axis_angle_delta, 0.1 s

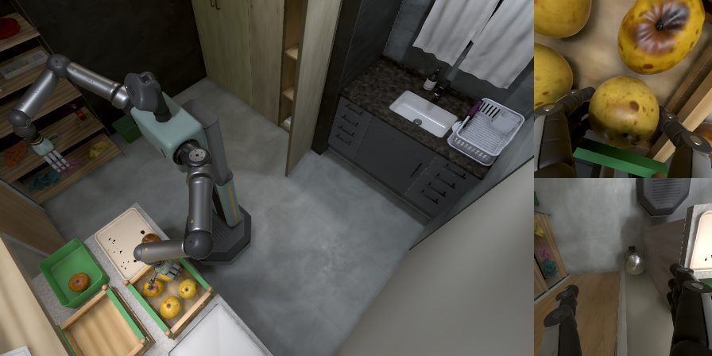R 506 -452 1212, 0 0 -100, 0 100 0, 126, tips 0 -75 145, 23 74 147, 0 74 147, -23 74 147. L 441 325 985, -2 2 -100, 36 -93 -3, 89, tips 0 54 145, 23 -47 147, 0 -52 146, -23 -47 147. Base. Camera 367 916 2427, -38 -37 -85, -70 71 0

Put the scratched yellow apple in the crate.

right position: -0.1 0.0 0.0; rotation: 0.99 0.05 -0.14 0.1
left position: -0.1 -0.1 -1.1; rotation: -0.13 -0.95 0.29 0.3; gripper: 7.4; thumb: 0.0 -1.3 0.0; index: 0.0 0.8 0.0; middle: 0.0 0.7 0.0; ring: 0.0 0.6 0.0
base: 0.0 0.0 0.0
